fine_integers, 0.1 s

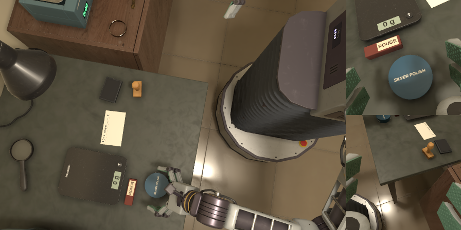R 474 -61 1024, 26 69 -68, 85 -50 -19, 112. L 531 481 830, 68 -5 -73, -7 -100 0, 112. Camera 501 383 1725, 3 -16 -99, -98 -19 0
47393,-6102,102445,-21920,-11388,-7999,11190,53107,48100,83002,29013,-1056,11409,11199

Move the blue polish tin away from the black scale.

47400,-6111,102441,-21910,-11389,-8015,11194,53270,48058,82607,29011,-1058,11405,11200
